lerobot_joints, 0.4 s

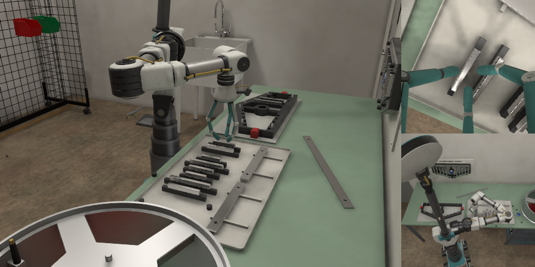R joints 92 98 -82 133 -87 92 -37, 302 -360 60, 0 0 -100, -31 -95 0, 31, tips 0 -22 199, 19 11 200, -19 11 199. Torso joints 265. Base. Camera 350 -1563 611, -10 91 -41, 99 11 0
{"j1.pos": 91.9, "j2.pos": 98.2, "j3.pos": -81.9, "j4.pos": 133.4, "j5.pos": -87.5, "j6.pos": 92.2, "j7.pos": -36.9, "grip.pos": 18, "thumb_x.pos": 0.0, "thumb_y.pos": -21.9, "thumb_z.pos": 199.0, "index_x.pos": 19.4, "index_y.pos": 11.4, "index_z.pos": 199.5, "middle_x.pos": -18.8, "middle_y.pos": 11.1, "middle_z.pos": 199.1, "t1.pos": 265.0, "forward.pos": 0.0, "left.pos": 0.0, "turn_left.pos": 0.0}

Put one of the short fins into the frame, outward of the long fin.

{"j1.pos": 89.3, "j2.pos": 98.6, "j3.pos": -84.3, "j4.pos": 133.8, "j5.pos": -90.5, "j6.pos": 88.4, "j7.pos": -36.9, "grip.pos": 18, "thumb_x.pos": 0.0, "thumb_y.pos": -22.1, "thumb_z.pos": 199.0, "index_x.pos": 18.7, "index_y.pos": 11.6, "index_z.pos": 198.9, "middle_x.pos": -18.8, "middle_y.pos": 11.4, "middle_z.pos": 199.1, "t1.pos": 265.0, "forward.pos": 0.0, "left.pos": 0.1, "turn_left.pos": 0.0}
